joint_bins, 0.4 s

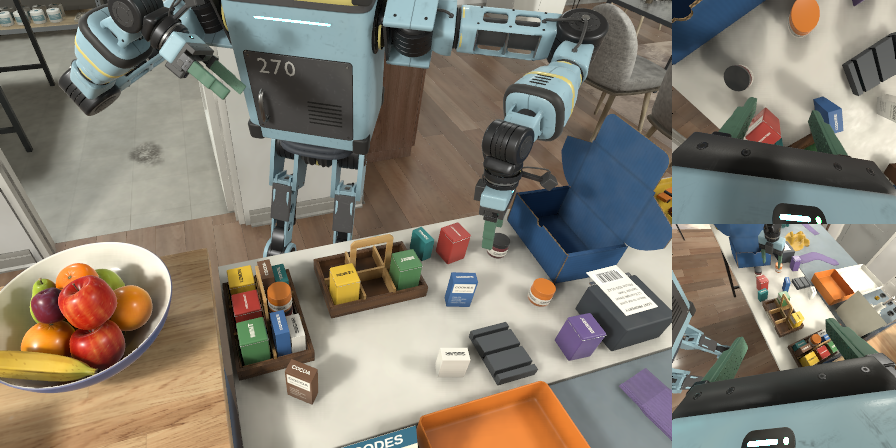R joints 73 36 -35 129 -86 78 -29, 351 -43 394, 8 81 -58, 91 18 38, 110. L joints 62 95 -69 122 -106 71 107, 313 495 128, 9 11 -99, 96 -26 6, 73. Torso joints 500. Base. Camera 1069 342 786, -71 -18 -68, -25 97 1

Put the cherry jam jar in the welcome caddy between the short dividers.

126 128 127 127 128 127 127 255 125 155 89 134 117 97 151 170 129 128 128 128
